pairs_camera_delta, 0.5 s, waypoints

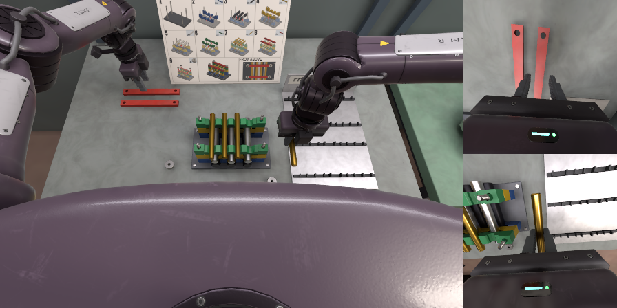R 171 -37 611, 0 37 93, 100 -1 0, 15. L -313 -255 771, 0 37 93, -1 -93 37, 38. Base. Head 0 68. Camera 671, 0 -37 -93

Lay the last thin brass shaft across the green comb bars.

R: position x=-96 y=-38 z=-26 rotation rx=+0.0 ry=+0.0 rz=-0.1 grip=-15 | L: position x=+0 y=+0 z=-1 rotation rx=+0.1 ry=+0.0 rz=-0.1 | base forward=+0 left=+0 turn_left=+0.0
